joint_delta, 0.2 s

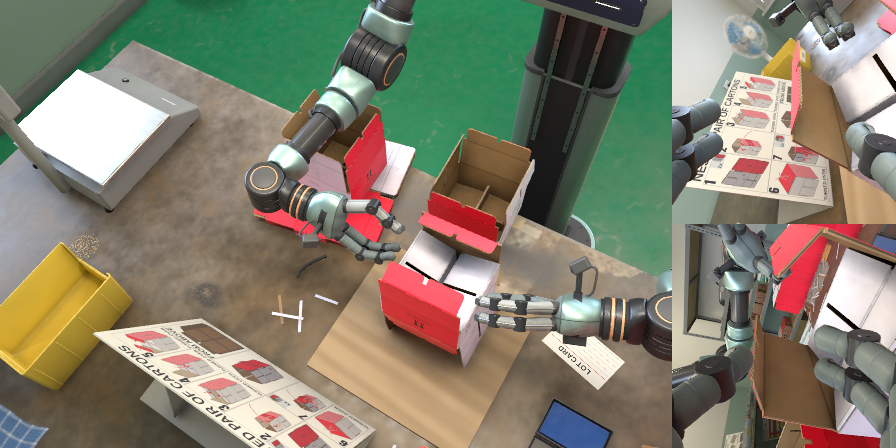R joints 29 8 59 90 -102 69, 534 -81 261, -14 98 -12, 32 -7 -94, 37, tips 0 -28 145, 12 26 146, -12 27 147. L joints 15 14 86 91 -75 -41, 568 112 289, 31 -94 -17, -59 -5 -81, 78, tips 0 48 146, 12 -47 147, -12 -47 147. Torso joints 893. Base. Camera 943 203 1151, -37 -36 -85, -55 83 -12

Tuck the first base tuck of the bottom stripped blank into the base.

R524503483479514523501t500500500i500500500m500500500 L521498497474488599527t500514500i500486499m500487500
